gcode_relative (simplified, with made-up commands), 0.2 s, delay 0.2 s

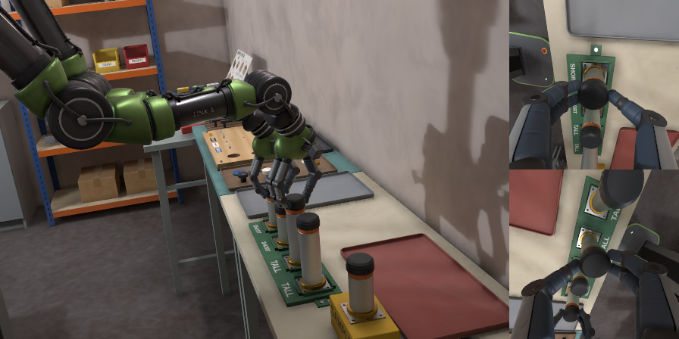R 628 -17 998, -11 -6 -99, -87 -48 12, 36, tips 0 -27 145, 12 27 146, -12 26 146. L 605 178 947, -3 0 -100, 100 7 -3, 35, tips 0 27 145, 12 -25 146, -12 -26 146. Base. Camera 501 -1073 1439, 5 94 -33, 99 -9 -10

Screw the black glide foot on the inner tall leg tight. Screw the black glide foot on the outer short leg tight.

T1 G91 G1 X-0.5 Y0.2 Z0.1 A0.2 B0.2 C20.6 S41.6
T1 M100 (thumb) 0.0 -3.7 0.3
T1 M100 (index) 0.0 3.7 0.3
T1 M100 (middle) 0.0 3.9 0.2
T2 G91 G1 X0.1 Y0.3 Z-0.6 A-0.1 B0.2 C20.3 S40.6
T2 M100 (thumb) 0.0 4.8 0.6
T2 M100 (index) 0.0 -4.1 0.6
T2 M100 (middle) 0.0 -4.3 0.6
